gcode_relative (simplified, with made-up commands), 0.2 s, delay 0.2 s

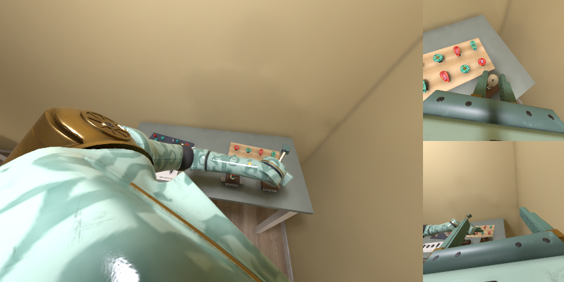R 355 -279 444, 75 66 -7, 66 -75 1, 110. L 485 59 146, 67 -8 -73, -12 -99 0, 24. Base. Head 45 50. Camera 74 55 685, 45 46 -77, 71 -70 0

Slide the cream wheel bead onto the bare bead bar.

T2 G91 G1 X-0.1 Y-0.6 Z-2.3 A0.0 B0.0 C0.0 S0.0
